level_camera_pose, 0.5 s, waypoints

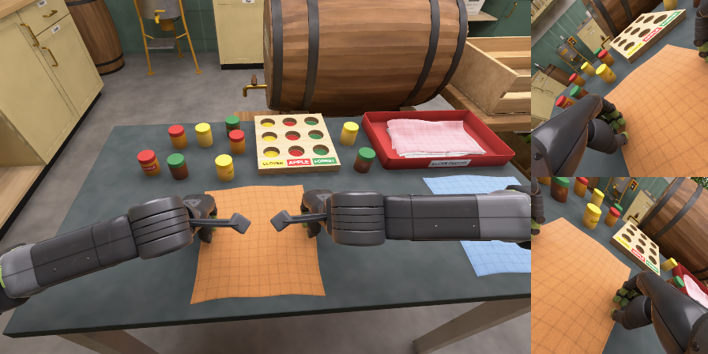R 98 492 309, -3 100 1, -9 -1 100, 11, tips 15 34 125, 21 60 126, 4 60 126, -12 61 122, -28 62 109. L -118 493 298, 3 100 1, 1 1 -100, 12, tips 15 -33 124, 21 -60 125, 4 -61 125, -12 -61 122, -28 -63 109. Base. Head -3 42. Camera 512, 0 73 68, 100 0 0
R524623327497600501491499600011t500500500i500500500m500500500r500500500l500500500 L471623324503600501501501400012t500500500i500500500m500500500r500500500l500500500 B500500500 E500500

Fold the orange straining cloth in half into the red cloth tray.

R524623327497600501491499600035t500488500i500512500m500512500r500511500l500513500 L471623324503600502501501400036t500512500i500488500m500489500r500488500l500488500
